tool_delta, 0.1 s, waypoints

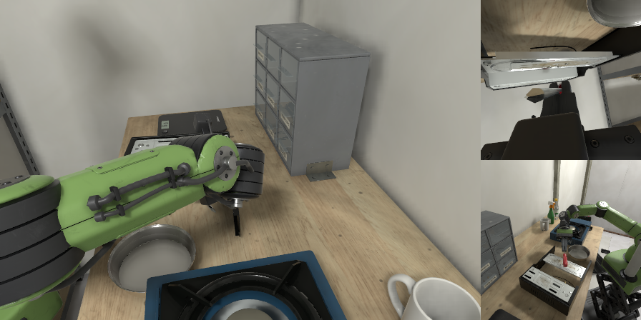R -116 361 505, -49 53 69, -81 0 -58, 5. Camera 1335, -1 54 84, 100 2 0

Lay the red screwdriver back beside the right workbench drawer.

R493485497523500514495
